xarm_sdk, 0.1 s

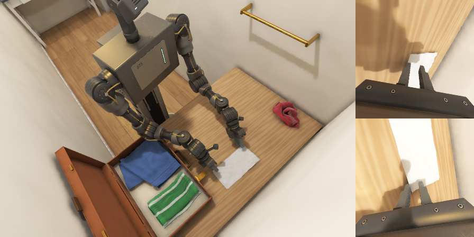R 602 -111 814, 54 8 -84, 84 -18 52, 22. L 635 96 813, 62 -23 -75, 76 -7 64, 22. Base. Camera 749 -359 1927, -41 28 -87, 74 66 -14
right.set_servo_cartesian([602.4, -110.8, 814.1, 148.3, -9.4, 83.4])
right.set_gripper_position(170)
left.set_servo_cartesian([634.7, 96.1, 813.3, 139.4, 7.6, 78.1])
left.set_gripper_position(169)
base.move(0.0, 0.0, 0.0)

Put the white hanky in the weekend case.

right.set_servo_cartesian([589.3, -109.1, 817.3, 151.8, -9.4, 82.9])
left.set_servo_cartesian([620.9, 98.0, 816.1, 139.3, 7.6, 78.1])
